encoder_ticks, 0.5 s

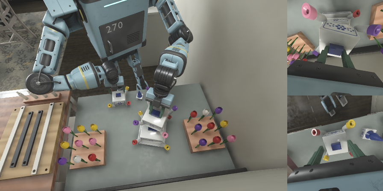R joints 64 47 -98 131 -131 83 -68, 239 -174 104, -1 -1 -100, 39 92 -1, 77. L joints 75 -2 -62 64 53 -80 1, 555 -90 245, 21 -30 -93, 82 57 1, 41. Torso joints 503. Base. Camera 772 -265 853, -47 25 -85, 52 86 -3
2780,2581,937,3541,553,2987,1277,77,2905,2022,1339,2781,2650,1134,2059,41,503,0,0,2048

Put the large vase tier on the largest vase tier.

2780,2581,937,3541,552,2987,1277,77,2897,1954,1326,2704,2561,1157,2232,1,503,0,0,2048
